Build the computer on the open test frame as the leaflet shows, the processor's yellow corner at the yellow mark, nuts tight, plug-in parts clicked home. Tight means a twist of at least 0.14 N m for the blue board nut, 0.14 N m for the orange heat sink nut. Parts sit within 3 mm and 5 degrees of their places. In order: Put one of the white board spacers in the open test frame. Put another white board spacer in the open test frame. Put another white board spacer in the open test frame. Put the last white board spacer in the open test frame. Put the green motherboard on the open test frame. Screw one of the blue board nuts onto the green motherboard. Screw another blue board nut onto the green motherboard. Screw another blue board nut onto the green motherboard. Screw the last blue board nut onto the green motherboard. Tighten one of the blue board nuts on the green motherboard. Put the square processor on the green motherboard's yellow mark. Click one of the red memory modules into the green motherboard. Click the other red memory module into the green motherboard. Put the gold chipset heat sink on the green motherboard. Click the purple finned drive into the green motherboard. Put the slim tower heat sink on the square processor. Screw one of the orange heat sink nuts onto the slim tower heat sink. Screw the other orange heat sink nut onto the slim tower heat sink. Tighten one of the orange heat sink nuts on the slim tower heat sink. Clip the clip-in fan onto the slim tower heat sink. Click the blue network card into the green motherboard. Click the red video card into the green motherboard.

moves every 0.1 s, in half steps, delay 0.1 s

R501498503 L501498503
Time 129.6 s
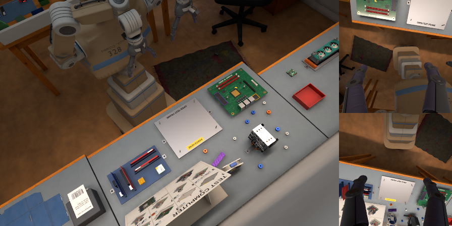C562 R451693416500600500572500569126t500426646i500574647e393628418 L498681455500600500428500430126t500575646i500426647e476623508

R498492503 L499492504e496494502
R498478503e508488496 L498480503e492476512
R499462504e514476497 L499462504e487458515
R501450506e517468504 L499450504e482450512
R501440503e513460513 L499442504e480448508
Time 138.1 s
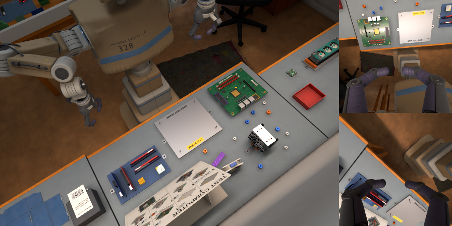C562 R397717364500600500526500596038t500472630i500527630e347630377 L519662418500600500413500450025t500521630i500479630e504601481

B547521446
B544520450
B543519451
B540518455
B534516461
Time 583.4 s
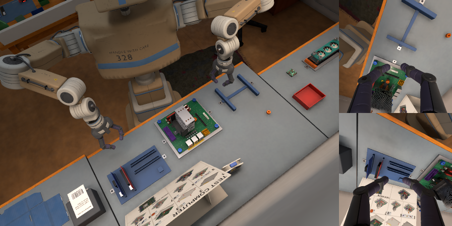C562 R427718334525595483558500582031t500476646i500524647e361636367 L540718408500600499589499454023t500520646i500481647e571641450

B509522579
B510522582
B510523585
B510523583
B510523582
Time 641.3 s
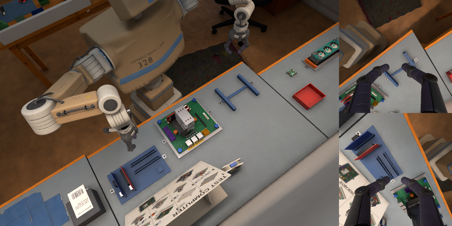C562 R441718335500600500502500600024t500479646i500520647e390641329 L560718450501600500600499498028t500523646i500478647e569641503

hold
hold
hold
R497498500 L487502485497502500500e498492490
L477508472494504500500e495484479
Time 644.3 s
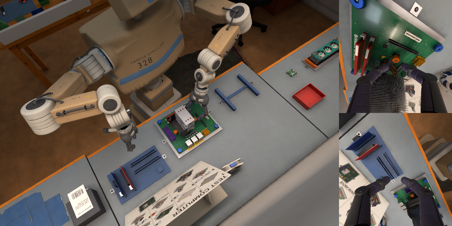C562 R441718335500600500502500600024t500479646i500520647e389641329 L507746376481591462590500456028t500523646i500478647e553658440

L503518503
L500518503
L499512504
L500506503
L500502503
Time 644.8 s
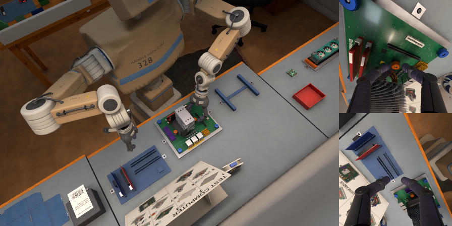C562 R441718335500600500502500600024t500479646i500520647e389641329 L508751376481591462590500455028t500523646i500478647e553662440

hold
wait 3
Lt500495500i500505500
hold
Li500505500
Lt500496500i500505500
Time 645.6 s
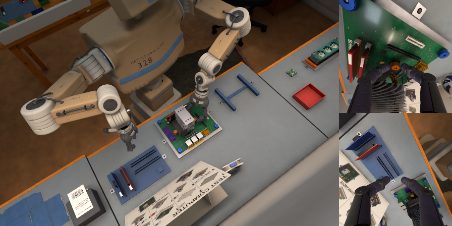C562 R441718335500600500502500600024t500479646i500520647e389641329 L508751376481591462590500455022t500519646i500481647e553663439

Lt500495500i500505500
Lt500501500i500506500
Lt500488495i500519492
L500498503t500475487i500536478
Lt500466479i500546465
Li500544466
Lt500466479i500545466
hold
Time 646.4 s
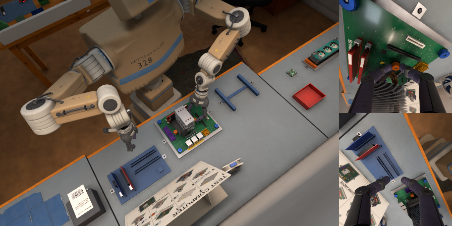C562 R441718335500600500502500600024t500479646i500520647e389641329 L507752376481591462589500455012t500515645i500487646e553663439

Lt500467480
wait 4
L503496503
hold
hold
L503496503499514499500
L504496501500528500500
L506496503500536500500
L504494501499536499500
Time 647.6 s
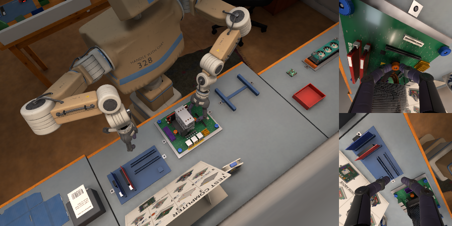C562 R441718335500600500502500600024t500479646i500520647e389640329 L508752376477591465584501446012t500514645i500486646e553663440

L504494501499536499500
L503494500500536500500
L503496500499536501500
L501496501497536500500
L501496501499538499500
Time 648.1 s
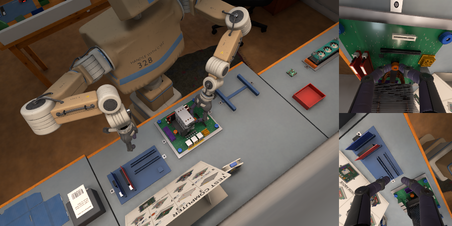C562 R441718335500600500502500600024t500479646i500520647e389640329 L508752375467591474563501423012t500514644i500486647e553662439

L501496501499538499500
L497494500497530500500t500469482i500547465
L493494499499520501500
L493494499500514500500
L493494499499514499500
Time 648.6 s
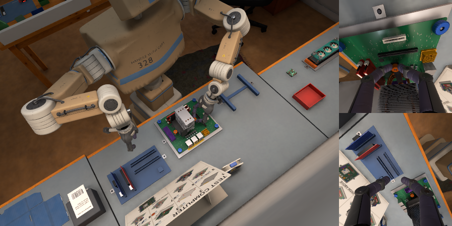C562 R441718335500600500502500600024t500479646i500520647e389641329 L509752376461590483541501409009t500512644i500486647e550661437

L492494500497514500500
L490494499497516500500t500472483i500547463
L490494499497524500500
L489494497497534500500
L483494495499538501500t500473483i500542468
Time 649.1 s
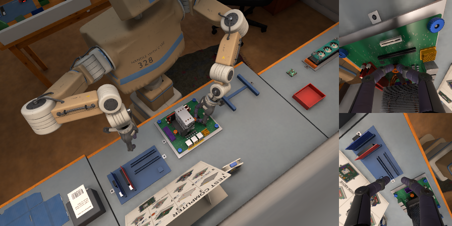C562 R442718335500600500502500600024t500479646i500520647e389641329 L510752376460591489529501404004t500510643i500489645e547661435

L483494495499536501500
L483494498497524500500
hold
hold
L497496503500500500500
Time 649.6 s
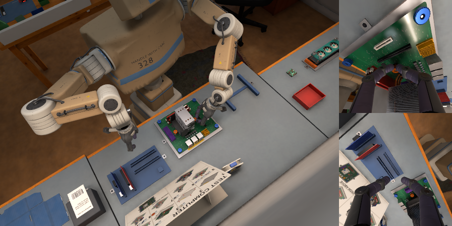C562 R441718335500600500502500600024t500479646i500520647e389641329 L511752375459591498507501400003t500509643i500489646e541660431

hold
hold
hold
L502498504500500500500
hold
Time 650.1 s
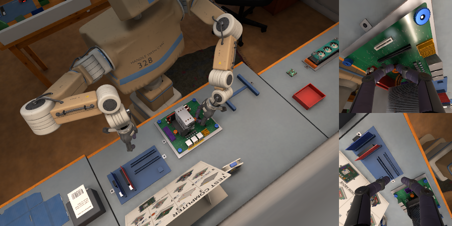C562 R441718335500600500502500600024t500479646i500520647e389641329 L511752375459591499507502400003t500509643i500489646e541661430

hold
Lt500480487i500535472
Lt500481487
Lt500482487i500534473
Lt500490493i500523483
Lt500508501i500500498
Lt500520505i500482504
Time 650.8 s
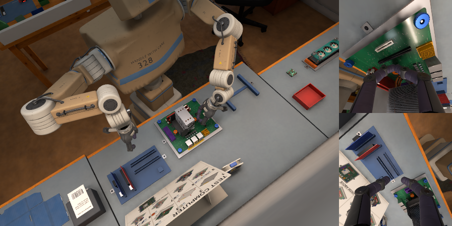C562 R441718335500600500502500600024t500479646i500520647e389641329 L512752376459591499507502400000t500505640i500495643e541661430

L493496502t500520505i500479505
Lt500513504i500478506
Lt500504501i500490502
Li500498500
Lt500499500i500502499
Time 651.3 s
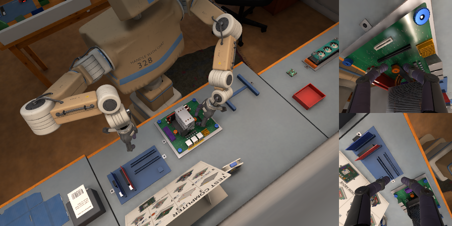C562 R441718335500600500502500600024t500479646i500520647e389641329 L511752375459591499507502400034t500525645i500474648e541661430

Li500503499
Lt500498501
hold
Lt500499500i500501500
Li500501500
Lt500499500i500501500
Li500501500
hold
L499498504499502501500
L499498504497502503500
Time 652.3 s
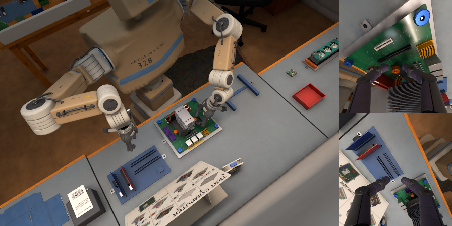C562 R441718335500600500502500600024t500479646i500520647e389640329 L511752375459591499507502400028t500522646i500478647e541661430

hold
hold
hold
L477496503497482500500
L460494501497460500500
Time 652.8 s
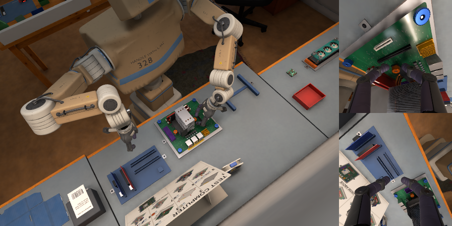C562 R441718335500600500502500600024t500479646i500520647e389640329 L510752375458591497508501400028t500522646i500478647e541661431

L472492503499444499500
L487494507500434500500
L496496507499424501500
L497498506499420501500
L497498506500420500500e512508511
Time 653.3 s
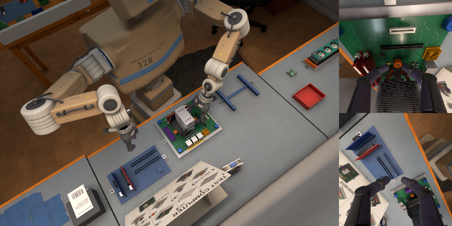C562 R441718335500600500502500600024t500479646i500520647e389641329 L505751375466590474561499421027t500522646i500478647e551663438

L497496506500428500500
L496496504500454500500
hold
Lt500497499
hold
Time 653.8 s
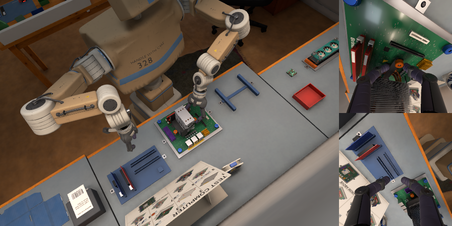C562 R441718335500600500502500600024t500479646i500520647e389641329 L505751375480590462588500452030t500524647i500478647e552664439

hold
L510500507t500496499
L519502507
L516500507
Lt500499500
Lt500501500
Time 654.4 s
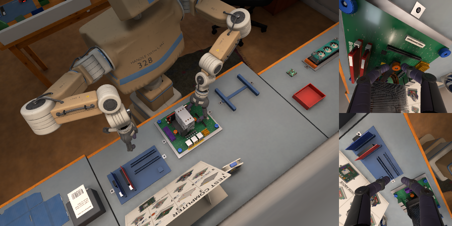C562 R441718335500600500502500600024t500479646i500520647e389641329 L508752376480591463588500452026t500520646i500478647e554665440

Lt500502500
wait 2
L501498501t500496500i500505500
L500498500
Lt500496500i500505500
Lt500496500i500505500
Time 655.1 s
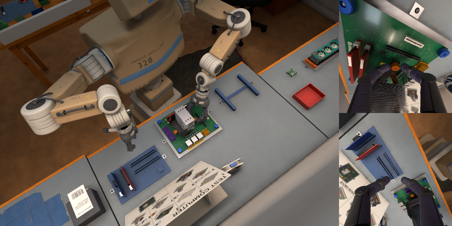C562 R441718335500600500502500600024t500479646i500520647e389641329 L508752376480591463588500452021t500519646i500481647e554665440

Lt500496500i500505500
Lt500498500i500501500
Lt500488495i500519492
Lt500476487i500536479
Lt500467479i500546465
Lt500468480i500545467
Lt500467480i500545467
hold
L500496503500502500500
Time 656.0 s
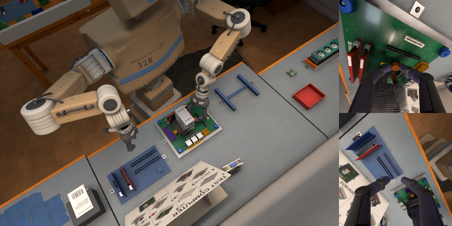C562 R441718335500600500502500600024t500479646i500520647e389641329 L508752376479591463588500452012t500515645i500486646e554665440

L501496501500512500500
L501496501500524500500
L501496501499532499500
L501496501499534499500
L501496501499532499500
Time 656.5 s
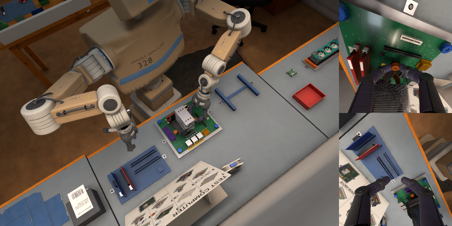C562 R441718335500600500502500600024t500479646i500520647e389641329 L508752375474591467579500439011t500514645i500486646e554664440

L501496501499530501500
L500496503499520501500
L500496503
Lt500469481i500546466
hold
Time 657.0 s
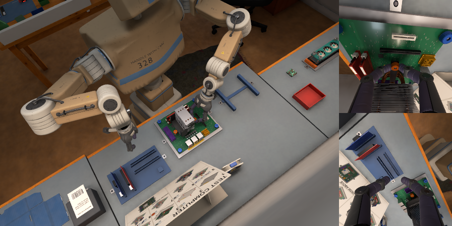C562 R441718335500600500502500600024t500479646i500520647e389641329 L508752375468590472566500425012t500514644i500486646e554664440

Lt500476487i500538477
Lt500491497i500514495
Lt500501500i500499500
Lt500503500i500497500
Lt500503499i500497499
Lt500502500
Lt500501500
Li500498500
Lt500501501
Lt500502501
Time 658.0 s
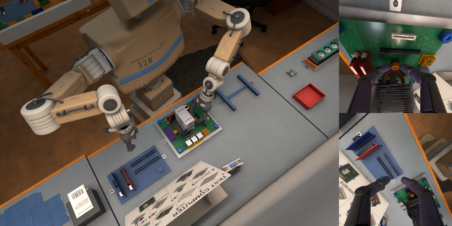C562 R441718335500600500502500600024t500479646i500520647e389641329 L508752375467590472565500424022t500519645i500480646e554664440

L500496503t500502501
L500486503
L500476503t500501500
L502466504
L500462503t500501500
L500468503500502500500
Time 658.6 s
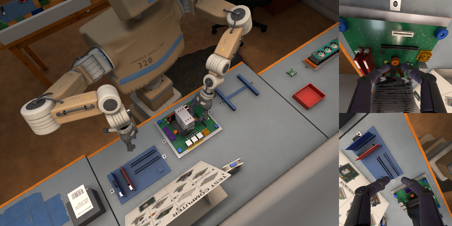C562 R441718335500600500502500600024t500479646i500520647e389641329 L508746375468590472565500424024t500521646i500480646e554661441

L499480504
L500488503
hold
hold
hold
L514494500500490500500t500512500i500487500
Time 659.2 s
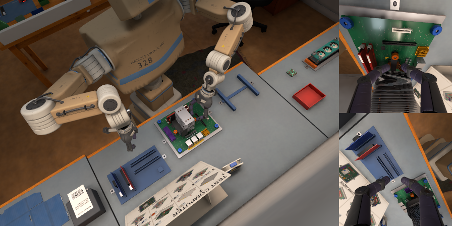C562 R441718335500600500502500600024t500479646i500520647e389641329 L508743375467590472565500424025t500521646i500480646e554659441

L530488495500478500500t500524500i500475500
L555480489499462501500t500534500i500465500e513486518
L577472486499448501500t500530500i500468500e519488524
L592468482497438500500e519492524
L597466479497434500500e513488521
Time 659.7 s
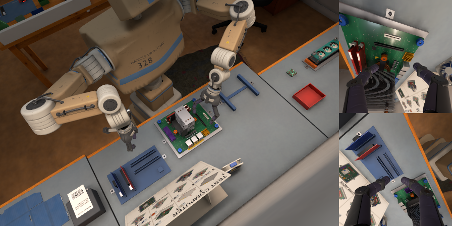C562 R441718335500600500502500600024t500479646i500520647e389640329 L519739373475590465582501443090t500554646i500448647e557656445

L600468477497430500500e506492511
L599470478497432500500t500501500e500492503
L596478478497434500500e494498492
L586490480499440499500
L559500487499456499500
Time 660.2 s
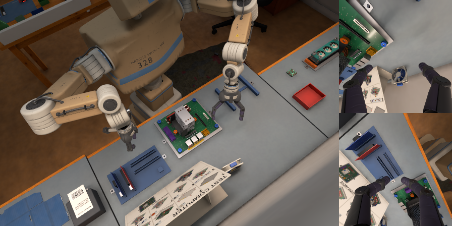C562 R441718335500600500502500600024t500479646i500520647e389641329 L546732366500589455600501501108t500562646i500438647e559654449

L537504494499470499500
L517502500499484499500
hold
hold
hold
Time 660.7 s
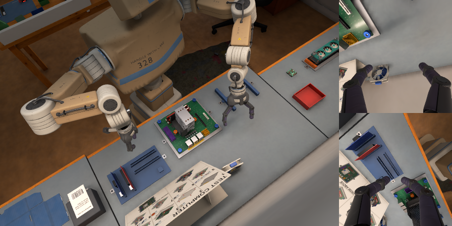C562 R441718335500600500502500600024t500479646i500520647e389640329 L556733363511589456597500526108t500563646i500438647e558656446

B502496495
B508485483
B515471468
B521461456
B522458453
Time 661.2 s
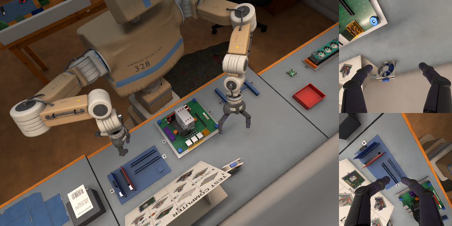C562 R431718328500600500508500600024t500479646i500520647e381641326 L547733348508589455598501519108t500563646i500438647e555656434

B520461456
B515472469
B507487485
hold
L504498508
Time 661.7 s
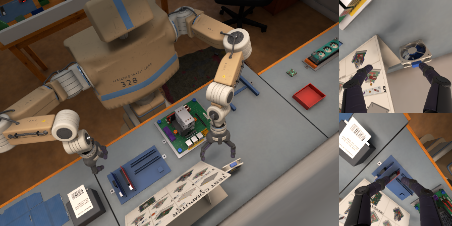C562 R411718314501600500520500598024t500479646i500520647e360640318 L529733321504589454600500508108t500563646i500438647e547655404

hold
hold
hold
hold
hold
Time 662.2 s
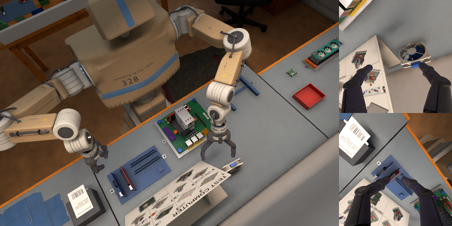C562 R412718314500600500520500598024t500479646i500520647e360641318 L529733322503589454600500508108t500563646i500438647e546656403

hold
hold
hold
L514494507500494500500
L531490511500486500500
L545486508498470499500
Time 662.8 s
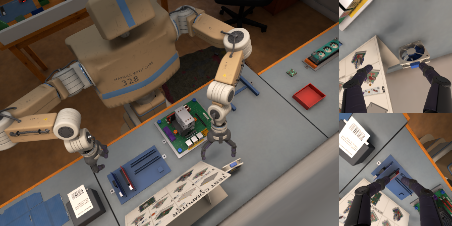C562 R412718314500600500520500598024t500479646i500520647e360641318 L530733322504589454600500509108t500563646i500438647e546655404

L550490497498454499500
L548500479498454499500
L540510464498464499500
L528516466498480499500
L516514477
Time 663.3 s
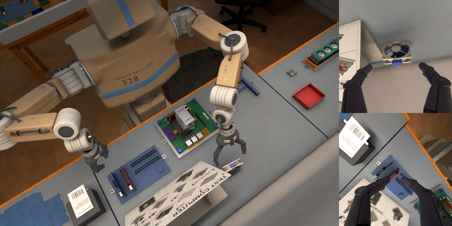C562 R412718315500600500520500598024t500479646i500520647e360641318 L543733319519588457591500541108t500563646i500438647e542657400

L507508490
L503500499
hold
hold
hold
L499506504
